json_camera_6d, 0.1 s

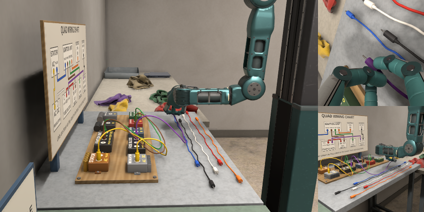R 65 23 1453, -15 52 84, -2 85 -53, 11, tips 0 15 130, 11 7 151, -11 6 151. Base. Camera 1310, 3 -97 -24
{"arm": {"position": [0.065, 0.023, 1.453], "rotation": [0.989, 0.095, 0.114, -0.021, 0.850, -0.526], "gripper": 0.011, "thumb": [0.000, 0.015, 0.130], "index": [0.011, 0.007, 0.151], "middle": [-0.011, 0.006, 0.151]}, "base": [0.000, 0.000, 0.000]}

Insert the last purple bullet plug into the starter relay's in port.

{"arm": {"position": [0.075, 0.010, 1.463], "rotation": [0.956, 0.292, -0.007, -0.253, 0.816, -0.520], "gripper": 0.000, "thumb": [0.000, 0.015, 0.131], "index": [-0.005, -0.002, 0.141], "middle": [0.005, -0.002, 0.140]}, "base": [0.000, 0.000, 0.000]}
